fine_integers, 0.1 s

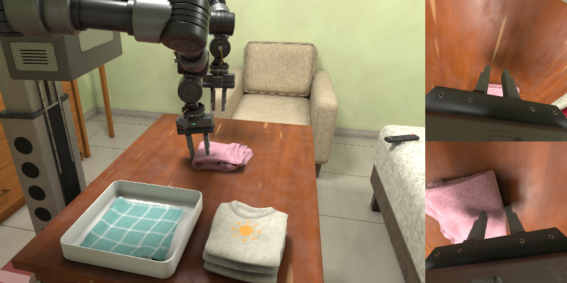R 437 -36 20, 12 0 -99, -99 -1 -12, 39. L 472 164 101, 0 -14 -99, 100 -2 0, 24. Camera 603 -952 510, -12 89 -44, 99 13 0
43705,-3600,2038,-21711,21511,-1257,3913,47243,16371,10102,21659,21322,-1471,2444

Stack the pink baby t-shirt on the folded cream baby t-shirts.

43755,-3603,2000,-21680,21478,-1378,3913,47245,16372,10099,21658,21324,-1473,2445
